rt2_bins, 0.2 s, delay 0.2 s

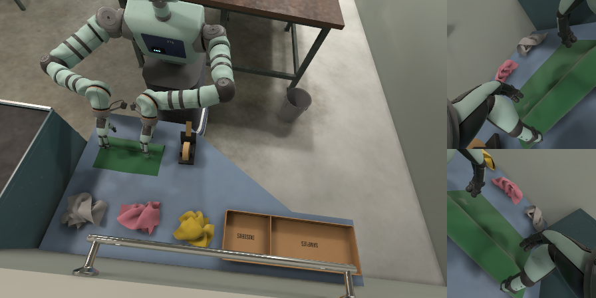R 591 -146 57, 0 1 -100, 100 0 0, 68, tips 12 -1 104, 18 80 106, 3 80 105. L 591 17 57, 0 0 -100, -100 0 0, 68, tips 12 1 105, 18 -79 106, 3 -80 106. Base. Camera 961 297 875, -44 5 -90, -12 99 11

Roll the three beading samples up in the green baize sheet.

0 127 130 123 132 128 128 59 129 131 128 128 127 128 129 126 128 127 127 123 123 128 128 56 128 126 128 128 129 128 128 129 127 128 128 128
